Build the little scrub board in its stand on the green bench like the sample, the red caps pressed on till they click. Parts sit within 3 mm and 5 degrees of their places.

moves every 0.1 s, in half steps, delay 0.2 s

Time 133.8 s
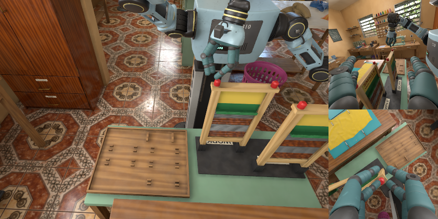C546 R543580369481594473420502560024t518479633i519520632m481520632r481481632e484542412 L655564388405507469471522593112t519566631i519434631m481434631r481566631e688626439

R408454495496496486500m500508499
R430468497496498491500t500498500
R454478500
R477486502
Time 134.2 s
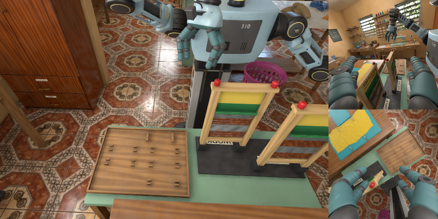C546 R528570368490595469419510558069t518457631i519542631m481542631r481458631e472546420 L655563389405507469471522593112t519566631i519434631m481434631r481566631e688626439

hold
hold
R498500501
hold
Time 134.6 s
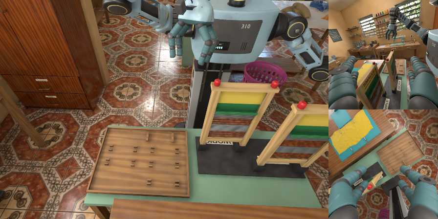C546 R524568368492595468419512557070t518457631i519543631m481543631r481457631e469548422 L655564389405507469471522593112t519566631i519434631m481434631r481566631e688626439

hold
hold
hold
hold
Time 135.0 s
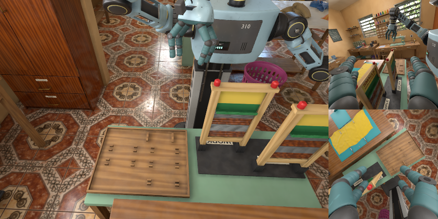C546 R524568368491595468419512557070t518457631i519543631m481543631r481457631e469548422 L655564389405507469471522593112t519566631i519434631m481434631r481566631e688626439

hold
hold
hold
hold
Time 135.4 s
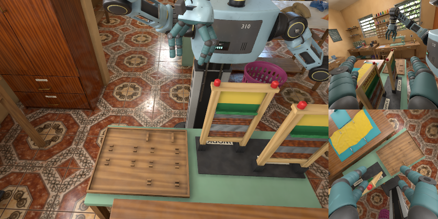C546 R524568368491595468419512557070t518457631i519543631m481543631r481457631e469548422 L655564389405507469471522593112t519566631i519434631m481434631r481566631e688626439

done
